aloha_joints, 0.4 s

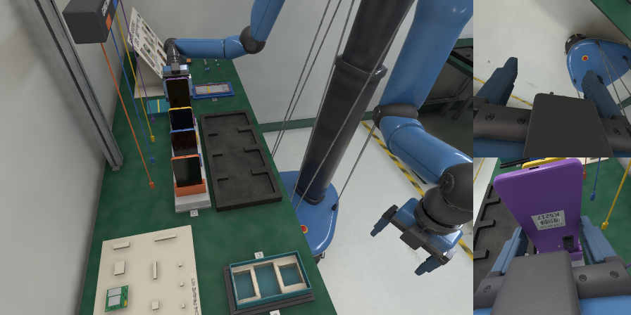R joints 47 11 74 64 -108 -104, 450 -337 168, 39 83 -39, 91 -42 0, 76. L joints 43 3 111 0 -114 -43, 345 460 182, 0 0 -100, 0 -100 0, 94. Torso joints 806. Base. Camera 778 426 713, -42 -53 -73, -80 60 3
[0.746, 0.051, 1.941, 0.001, -1.991, -0.744, 1.00, 0.825, 0.189, 1.294, 1.115, -1.890, -1.813, 0.81, 0.806, 0.000, 0.000, 0.000]

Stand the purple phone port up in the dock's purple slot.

[0.746, 0.051, 1.941, 0.001, -1.991, -0.744, 1.00, 0.826, 0.210, 1.183, 1.090, -1.849, -1.897, 0.64, 0.806, 0.000, 0.000, 0.000]
